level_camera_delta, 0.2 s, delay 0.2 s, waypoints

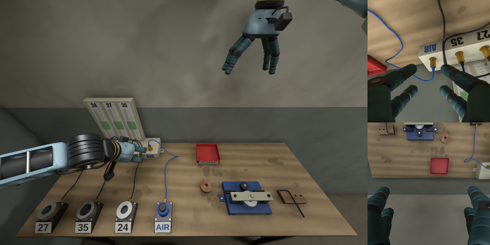R 199 121 396, 0 100 0, -100 0 -1, 112, tips 19 -66 131, 19 66 131, -19 66 131, -19 -66 131. L -191 421 302, 19 81 56, -94 -1 33, 34, tips 19 25 131, 19 -25 131, -19 -26 131, -19 26 131. Base. Camera 579, 0 66 75, 100 0 0

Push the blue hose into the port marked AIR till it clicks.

R501500501500500500500 L501482488499500500501t500500500i500500500m500500500r500500500 B501500500
